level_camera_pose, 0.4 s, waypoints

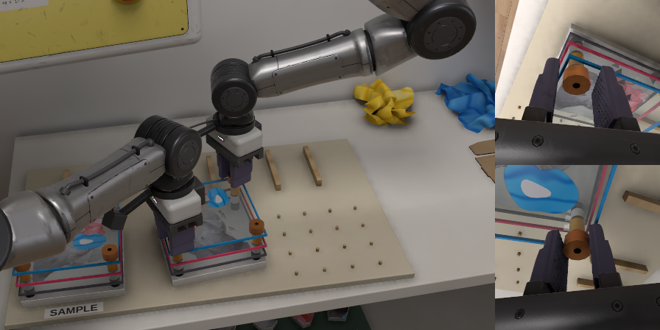R -24 722 942, 0 100 0, -61 0 79, 24. L -113 722 779, 0 100 0, -51 0 86, 34. Base. Camera 1628, 0 60 80, 100 0 0
R494680486500600500439500579024 L472680445500600500449500586034 B500500500

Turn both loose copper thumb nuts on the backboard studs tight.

R494680486500600500522500597013 L472680445500600500491500600013
